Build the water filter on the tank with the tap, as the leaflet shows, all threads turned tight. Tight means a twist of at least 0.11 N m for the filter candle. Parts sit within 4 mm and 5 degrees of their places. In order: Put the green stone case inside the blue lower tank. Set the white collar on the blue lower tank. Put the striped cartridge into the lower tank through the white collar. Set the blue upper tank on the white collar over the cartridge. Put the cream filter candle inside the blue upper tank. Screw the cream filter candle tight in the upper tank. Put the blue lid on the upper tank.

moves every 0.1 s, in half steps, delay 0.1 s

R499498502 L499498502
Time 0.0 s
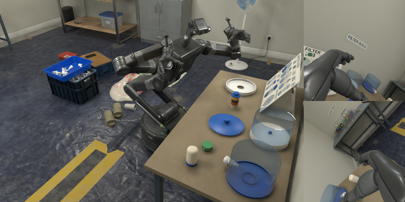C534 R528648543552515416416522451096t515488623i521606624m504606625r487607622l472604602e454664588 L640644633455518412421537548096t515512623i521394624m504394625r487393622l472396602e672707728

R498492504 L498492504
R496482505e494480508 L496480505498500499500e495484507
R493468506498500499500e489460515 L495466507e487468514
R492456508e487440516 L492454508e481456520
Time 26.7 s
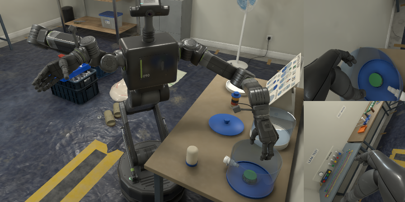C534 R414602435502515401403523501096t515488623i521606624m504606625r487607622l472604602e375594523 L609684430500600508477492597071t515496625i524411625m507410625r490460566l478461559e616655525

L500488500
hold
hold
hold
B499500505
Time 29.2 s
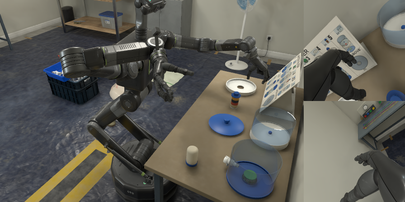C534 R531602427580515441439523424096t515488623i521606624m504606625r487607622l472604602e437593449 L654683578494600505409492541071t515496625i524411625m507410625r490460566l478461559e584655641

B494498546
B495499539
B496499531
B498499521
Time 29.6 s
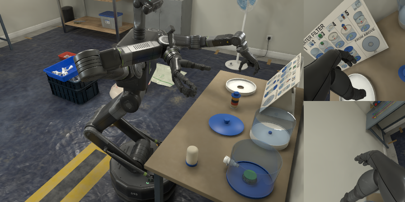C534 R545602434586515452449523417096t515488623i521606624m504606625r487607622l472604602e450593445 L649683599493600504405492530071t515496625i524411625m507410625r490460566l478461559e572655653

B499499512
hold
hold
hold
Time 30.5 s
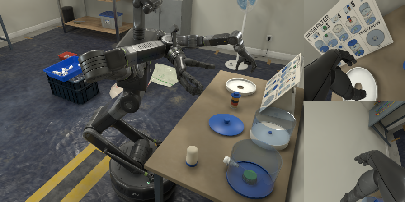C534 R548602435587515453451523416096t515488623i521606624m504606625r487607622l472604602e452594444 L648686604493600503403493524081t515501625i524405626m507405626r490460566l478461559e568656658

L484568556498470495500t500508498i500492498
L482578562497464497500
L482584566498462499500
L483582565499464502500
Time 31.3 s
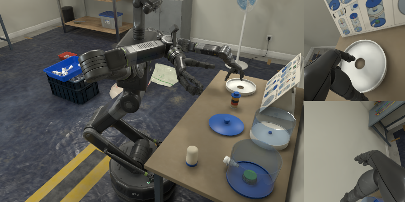C534 R548602435587515453451523416096t515488623i521606624m504606625r487607622l472604602e452594444 L642715627493600498402493479096t515512623i524399626m507394626r490460566l478461559e556667669

L496510509500494500500
L498502504
hold
hold
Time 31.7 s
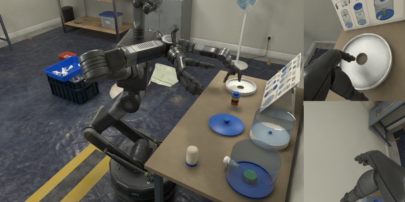C534 R548602435587515453451523416096t515488623i521606624m504606625r487607622l472604602e452594444 L641718629494600498403493475096t515512623i524399626m507394626r490460566l478461559e555667669

hold
hold
hold
L501498498
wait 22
L500510500
L501522498501498503500
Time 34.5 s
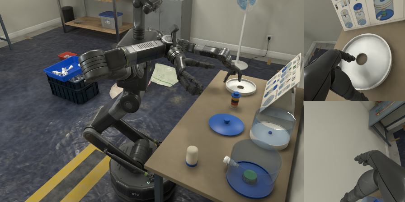C534 R548602435587515453451523416096t515488623i521606624m504606625r487607622l472604602e452594444 L641718628494600498403493476096t515512623i524398626m507394626r490460566l478461559e555667669

L499542497e497522486
L500552500
L499550502
L499534502
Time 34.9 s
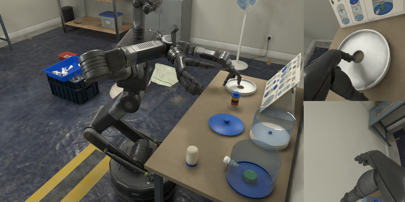C534 R548602435587515453451523416096t515488623i521606624m504606625r487607622l472604602e452594444 L641725628492600498404492475096t515512623i524398626m507394626r490460566l478461559e555671667

L497530501m500499500
L496532500
L497532501m500498501
hold
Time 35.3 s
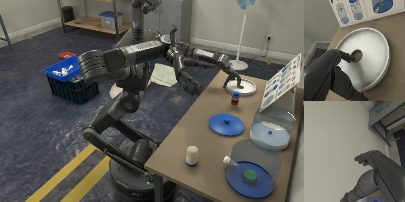C534 R547601435587515453451523416096t515488623i521606624m504606625r487607622l472604602e452593444 L642728628496600499403496474096t515512623i524398626m506395624r490460566l478461559e555672666

Lm501497502
hold
Lm501495502
hold
Lm502494502
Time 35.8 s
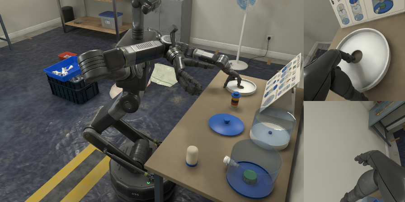C534 R547602435587515454451523416096t515488623i521606624m504606625r487607622l472604602e452593444 L642728628498600500403498474096t515512623i524398626m506396624r490460566l478461559e555672666

Lt500494501i500499499m501501502
L495518502t500488501i500505500m501509501
L495506502t500484501i500509500m501513501
L495504502t500493501
L493504501t500494500i500503498m500514501
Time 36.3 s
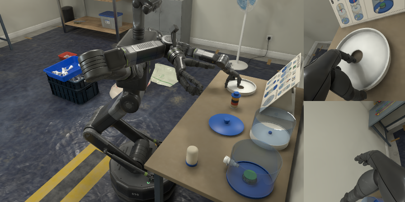C534 R548602435587515453451523416096t515488623i521606624m504606625r487607622l472604602e452593444 L642728628496600500403496474080t515499624i523407627m506400625r490460566l478461559e555672666

L494498499t500499500i500499499m500506501
L496488500t499500500i500503500m500501501
L499464502t500494500i500502500m500503500
L501440503t501475499i499511500m500512499r500500498l501500499
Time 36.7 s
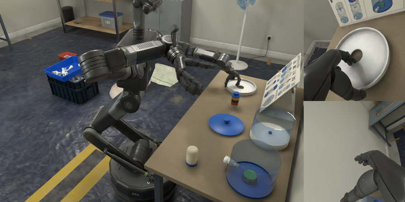C534 R548602435587515453451523416096t515488623i521606624m504606625r487607622l472604602e452594444 L641726628493600499404493475075t515498624i523410626m507406626r490460566l478461559e555671667

L500416500t500499500i500499500m500501500r500500501l501500501
L498400499t500504500i500499500m500501500r500500501
L500390500t499511500l500500501
L500388500m500501500
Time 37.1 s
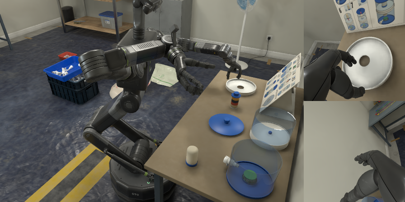C534 R548601435587515453451523416096t515488623i521606624m504606625r487607622l472604602e452593444 L641705628493600499404493474066t515493625i523411626m507412625r490460566l479461560e557663670

L500400500e515470500
L500412500e512476497
L500438500
L500458500
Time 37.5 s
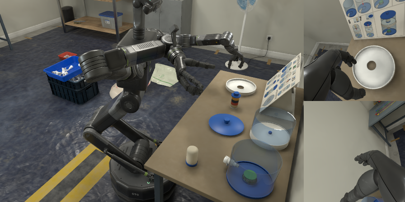C534 R548601435587515453451523416096t515488623i521606624m504606625r487607622l472604602e452594444 L641688628493600498404493475067t515494625i523412626m507412625r490460566l479461560e560658670

L499482502
L500492500
hold
hold
hold
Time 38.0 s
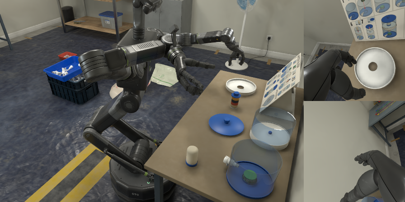C534 R548602435587515453451523416096t515488623i521606624m504606625r487607622l472604602e452593444 L641685628492600498404492475067t515494625i523412626m507412625r490460566l479461560e561656669

hold
L499500502
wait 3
L500510500t500506500i500495500m500494500
L501524498t500511500i500489500m500489500
L502546494t500515499i500489500m500485500
L503566488499502497500t500512498i500492499m500488500
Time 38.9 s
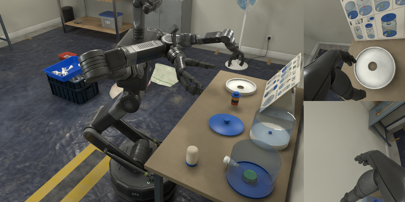C534 R548602435587515453451523416096t515488623i521606624m504606625r487607622l472604602e452593444 L642688628492600499404492475084t515503625i523403626m507404626r490460566l479461560e560658669

L504588486i500493499
L504598486
L504594486500502500500
L503578488
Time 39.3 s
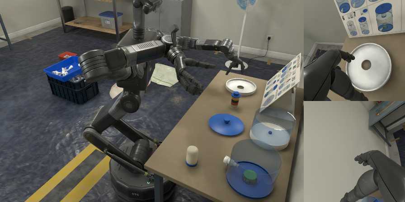C534 R548602435587515453451523416096t515488623i521606624m504606625r487607622l472604602e452593444 L642704626493600498403493476096t515512623i523395624m507394626r490460566l479461560e559663668

L501554492
L500534496
L501514498
hold
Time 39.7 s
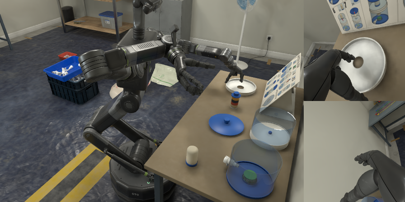C534 R548602435587515453451523416096t515488623i521606624m504606625r487607622l472604602e452593444 L643717624493600498403493476096t515512623i523395625m507394626r490460566l479461560e558668666

hold
hold
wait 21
L500510500
L500522500498502499500
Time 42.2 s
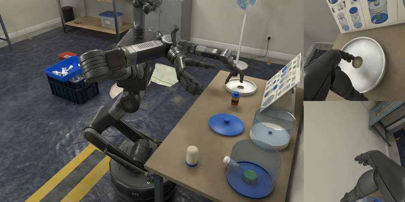C534 R548602435587515453451523416096t515488623i521606624m504606625r487607622l472604602e452593444 L643718623493600498403493476096t515512623i523395625m507394626r490460566l479461560e558668665

L497542501
L499552502e491526490
L500548500
L499534502
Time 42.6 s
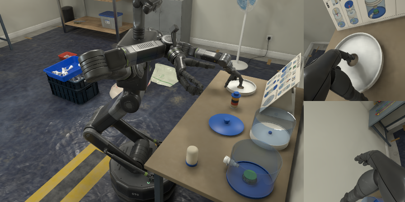C534 R548602435587515453451523416096t515488623i521606624m504606625r487607622l472604602e452593444 L643728624493600498403493477096t515512623i523395625m507394626r490460566l479461560e557672663

L500522500
L500516500
L497512501m500499500
L497510501
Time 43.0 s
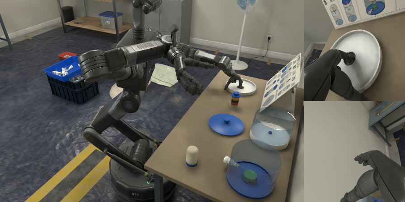C534 R548601435587515453451523416096t515488623i521606624m504606625r487607622l472604602e452593444 L643730623495600498403494477096t515512623i523395625m506395625r490460566l479461560e556673663

Lm500498500
hold
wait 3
Lt500498501i500501500m501501501
L499504502t500489502i500506501m500507501
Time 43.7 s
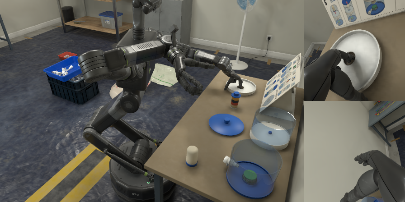C534 R548602435587515453451523416096t515488623i521606624m504606625r487607622l472604602e452593444 L643730623495600498403495477096t515512623i523396625m506394625r490460566l479461560e556673663

L499500502t500483501i500511500m500513500
hold
L497500501t500496500i501493498m500513500
L497490501t501487502i500502502m500505501r500500499l500500499
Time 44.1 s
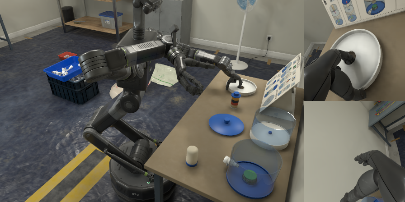C534 R548602435587515453451523416096t515488623i521606624m504606625r487607622l472604602e452593444 L643730623494600498403494477080t515499624i523403625m506405624r490460566l479461560e556673663

L498480499t502468499i499513503m500513500r500500497l500500497
L502458501t503453493i499524503m500520499l501500497
L502440501m499522498r500500497
L500414500t502457491i500522501m499524497r500500497l501499497
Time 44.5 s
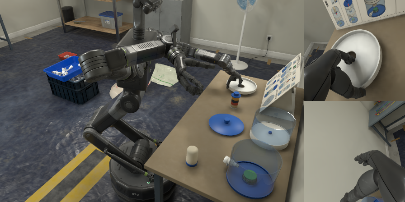C534 R548602435587515453451523416096t515488623i521606624m504606625r487607622l472604602e452593444 L643725624493600498403493477075t515494626i523403627m507404625r490460563l479461557e557672664

L499400502m498525497r500500497
L500392500r500500497l500500498
L500392500r500500497l500500498
L500390500
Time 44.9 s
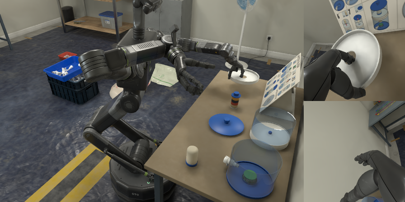C534 R548602435587515453451523416096t515488623i521606624m504606625r487607622l472604602e452593444 L643705623493600498403493477075t515494625i523404627m507405626r490460560l479461554e559665667

L500390500e517466496
L500392500t503456491r500499498l500499498
L500394500
L500392500
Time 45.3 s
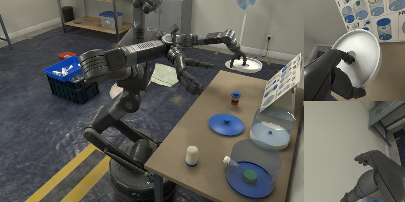C534 R548602435587515453451523416096t515488623i521606624m504606625r487607622l472604602e452593444 L643680624493600498403493477075t515494625i523404627m507405626r491459557l479460552e563655666

L500394500r499499499l500499499
L498406499
L497422501
L497444501r500498499
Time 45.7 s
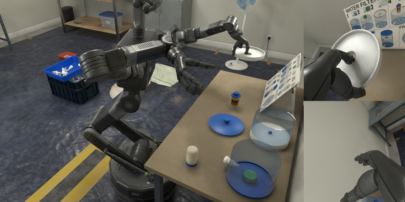C534 R548602435587515453451523416096t515488623i521606624m504606625r487607622l472604602e452593444 L643661623493600498403493477075t515494625i523404627m507405626r490459556l478459551e567646664

L499464502
L500484500
L500494500501500498500
hold
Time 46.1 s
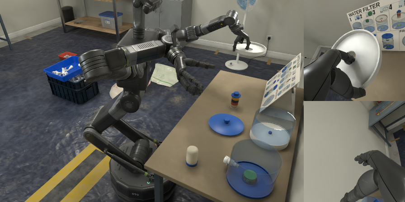C534 R548602435587515453451523416096t515488623i521606624m504606625r487607622l472604602e452593444 L643657623493600498403493477075t515494625i523404627m507405626r490457556l478459551e568643663

L499498502
hold
hold
hold
L497496501
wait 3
B501498496
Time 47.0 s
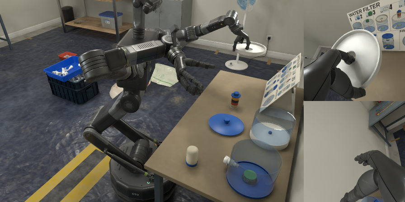C534 R548602435587515453451523416096t515488623i521606624m504606625r487607622l472604602e452593444 L643657624494600498403493477075t515494625i523404627m507405626r490457556l478459551e568643663

B505493484
B510486466
B515479451
B518474440
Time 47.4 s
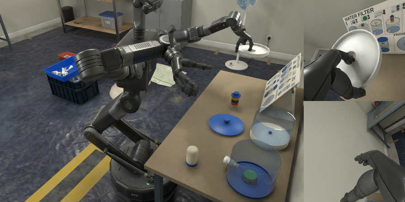C534 R542601430585515449447522418096t515488623i521606624m504606625r487607622l472604602e447593442 L646657613494600498402493482075t515494625i523404627m507405626r490457556l478459551e574644656

Li501521501 B519472436
B518472435
B516475442
B514480453
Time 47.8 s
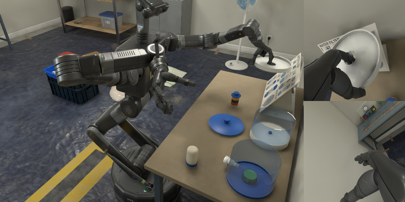C534 R521602405574516434432523430096t515488623i521606624m504606625r487607622l472604602e429593437 L658657565493600500400493501075t515494625i523404627m507405626r490457556l478459551e594643622

B510487468
L501498507 B504494485
hold
hold
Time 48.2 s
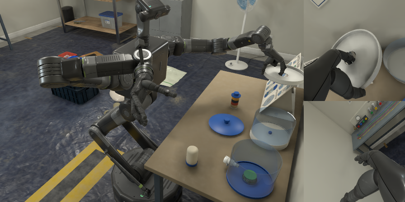C534 R506602395566516427426523437096t515488623i521606624m504606625r487607622l472604602e419593436 L659657540493600501401493511075t515494625i523404626m507405626r490457556l478459550e602643604

hold
hold
hold
hold
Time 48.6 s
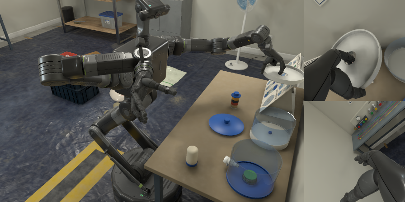C534 R506601396566515427426522437096t515488623i521606624m504606625r487607622l472604602e419593436 L659657541493600500401493511075t515494625i523404626m507405626r490457556l478459551e602643604

hold
hold
L492496492500502500500
L485496480500506500500
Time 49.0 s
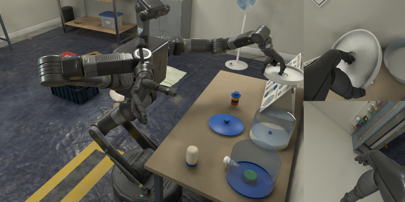C534 R506602396566515427426523437096t515488623i521606624m504606625r487607622l472604602e419593436 L659657541493600500401493511075t515494625i523404626m507405626r490457556l478459551e602643603

L470496459501512498500
L458498441499518497500
L447502421499524497500
L440508411501526498500
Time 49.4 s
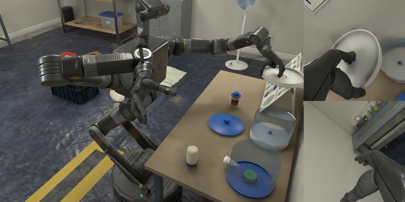C534 R506602396566515427426523437096t515488623i521606624m504606625r487607622l472604602e419593436 L652657531494600501402494521075t515494625i523404626m507405626r490457556l478459550e602644598

L439516408501528498500e502516449
L439524408498528499500e501522448
L441530409498526499500i502521501m497524496e499522447
L443528410498526499500e497518446
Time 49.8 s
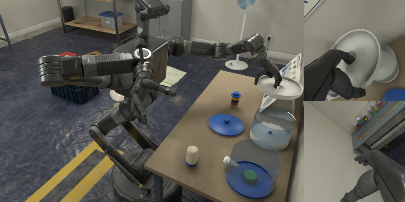C534 R506602395566515427426523437096t515488623i521606624m504606625r487607622l472604602e419593436 L640661512495600502408494540075t515494625i523404626m507405626r490457556l478459550e603648588

L444528408498528499500
L444530408498528499500
L444530408499526497500
L446530409499526497500
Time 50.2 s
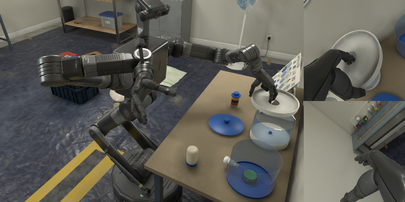C534 R506602395566515427426523437096t515488623i521606624m504606625r487607622l472604602e419593436 L628668492496600503418495557075t515494625i524404626m507405625r490457556l478459550e601650575

L446528409499526497500e483516434
L447528410498526499500
L446530409498526499500
L446528407498528499500e481490437
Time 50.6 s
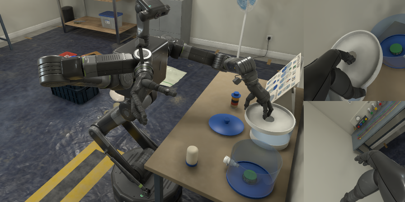C534 R506602395566515427426523437096t515488623i521606624m504606625r487607622l472604602e419593436 L618674475497600504428495570075t515494625i524404626m507405625r490457556l478459550e598652564

L448528408496526498500e478486436
L452526410496526498500e470494433
L456528420496524498500
L462528431498520499500
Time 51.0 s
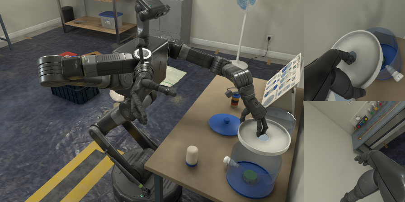C534 R506602395566515427426523437096t515488623i521606624m504606625r487607622l472604602e419593436 L606681453498600504445496584075t515494625i524404626m507405625r490457556l478459550e591651547

L474520454498512499500
L485510474498508499500
L495504491
hold
